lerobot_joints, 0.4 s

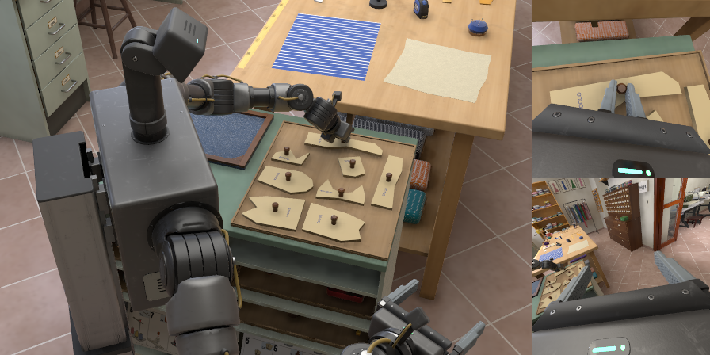R joints -9 56 64 136 -67 9 -86, 424 -439 1248, 88 46 -14, 47 -88 1, 110. L joints 42 43 -42 69 -36 -53 -82, 676 516 842, 53 36 -77, 56 -83 0, 17. Torso joints 789. Base. Camera -38 -1000 2087, 22 73 -65, 96 -30 0
{"right_j1.pos": -9.2, "right_j2.pos": 56.1, "right_j3.pos": 63.7, "right_j4.pos": 136.0, "right_j5.pos": -67.0, "right_j6.pos": 8.6, "right_j7.pos": -86.3, "right_grip.pos": 100, "left_j1.pos": 41.6, "left_j2.pos": 43.3, "left_j3.pos": -42.2, "left_j4.pos": 69.3, "left_j5.pos": -35.8, "left_j6.pos": -53.2, "left_j7.pos": -82.1, "left_grip.pos": 15, "t1.pos": 788.8, "forward.pos": 0.0, "left.pos": 0.0, "turn_left.pos": 0.0}

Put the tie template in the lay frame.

{"right_j1.pos": -9.1, "right_j2.pos": 56.1, "right_j3.pos": 63.6, "right_j4.pos": 136.0, "right_j5.pos": -67.0, "right_j6.pos": 8.6, "right_j7.pos": -86.3, "right_grip.pos": 100, "left_j1.pos": 43.1, "left_j2.pos": 44.2, "left_j3.pos": -37.3, "left_j4.pos": 73.4, "left_j5.pos": -45.2, "left_j6.pos": -56.8, "left_j7.pos": -78.0, "left_grip.pos": 0, "t1.pos": 788.8, "forward.pos": 0.0, "left.pos": 0.0, "turn_left.pos": 0.0}
